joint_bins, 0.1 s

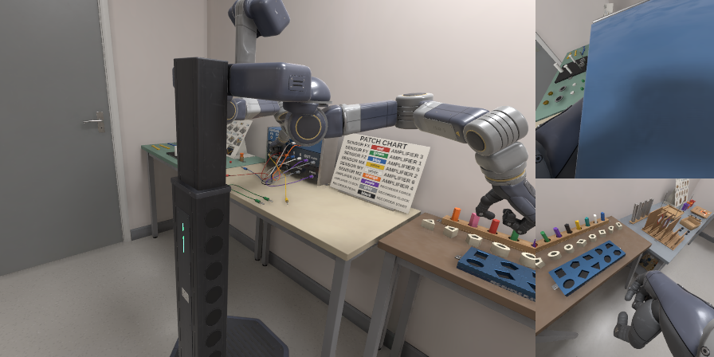R joints 40 100 92 89 -66 -93 -53, 243 -638 248, 30 32 -90, 42 -89 -18, 10, tips 17 29 106, 18 65 108, 6 43 74, -10 40 66, -21 39 59. L joints 0 90 127 38 18 40 -86, 679 479 110, 33 5 -94, 6 -100 -4, 0, tips 15 -37 104, 19 -59 108, 7 -45 63, -10 -43 55, -22 -42 51. Torso joints 609. Base. Camera -504 -718 496, 64 70 -30, 75 -66 6

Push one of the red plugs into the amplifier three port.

128 128 128 128 128 128 128 28 128 128 128 128 128 128 128 128 128 128 128 128 128 128 128 127 129 128 132 128 126 127 4 128 129 128 128 127 127 128 128 128 128 128 128 128 128 128 128 128 128 128
